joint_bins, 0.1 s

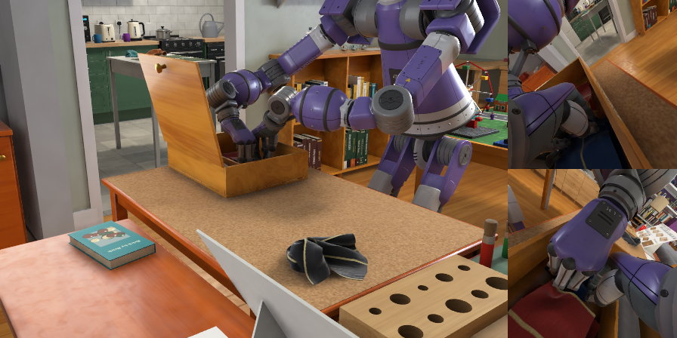R joints 59 39 -43 82 85 -74 -69, 478 -168 811, 0 0 -100, 0 100 0, 0, tips 15 37 125, 21 52 126, 4 52 126, -12 47 122. L joints 69 5 -70 81 60 -61 -28, 404 -167 811, 0 0 -100, 1 100 0, 0, tips 14 -38 125, 21 -51 126, 3 -50 126, -12 -48 122. Torso joints 454. Base. Camera 1254 1000 1239, -54 -78 -30, -82 57 -1

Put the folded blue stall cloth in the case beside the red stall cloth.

128 128 128 127 128 128 127 0 127 125 129 128 130 129 128 129 129 127 129 128 128 127 128 127 128 128 128 0 128 130 130 128 127 129 128 126 128 128 127 129 128 128 128 128
